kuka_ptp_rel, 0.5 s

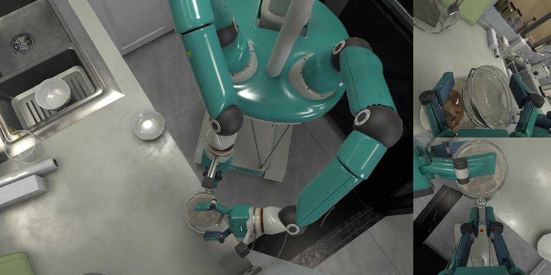R joints -22 17 116 -48 39 56, 500 -121 1018, 44 -2 -90, -4 -100 0, 10. L joints -12 53 84 79 46 -84, 608 -123 998, 21 -93 -31, -64 -37 67, 89. Torso joints 529. Camera 639 -112 1880, -28 -5 -96, -22 97 1

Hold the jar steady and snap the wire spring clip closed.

R: PTP_REL {A1 -1.48, A2 -2.69, A3 2.93, A4 -0.09, A5 0.64, A6 1.43}
R: GRIP(50.3)
L: PTP_REL {A1 0.39, A2 -1.07, A3 -0.67, A4 -1.82, A5 0.70, A6 2.39}
L: GRIP(96.0)
